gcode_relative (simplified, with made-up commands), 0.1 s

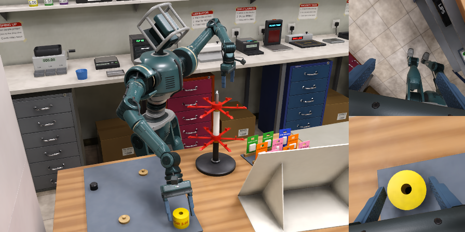R 553 -662 45, 43 -39 -81, -65 -76 2, 78. L 328 257 244, 0 0 -100, 0 -100 0, 110. Base. Camera 1074 -1483 907, -49 76 -42, 85 53 -3

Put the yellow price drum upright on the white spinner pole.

T1 G91 G1 X0.1 Y0.1 Z-0.8
